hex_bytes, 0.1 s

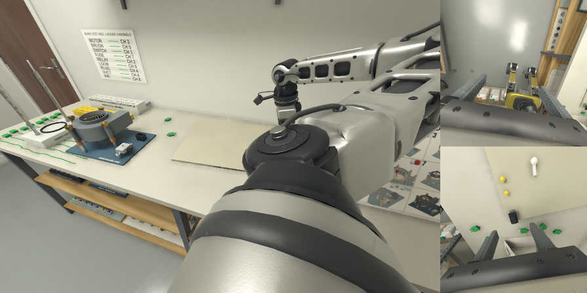R 228 311 466, 20 98 -5, 22 0 98, 66. L -304 50 -131, 0 100 0, 40 0 91, 110. Base. Head -66 38. Camera 493, 0 61 79, 100 0 0

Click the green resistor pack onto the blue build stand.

8008008008008008006678008008008008008000007548007FA800800
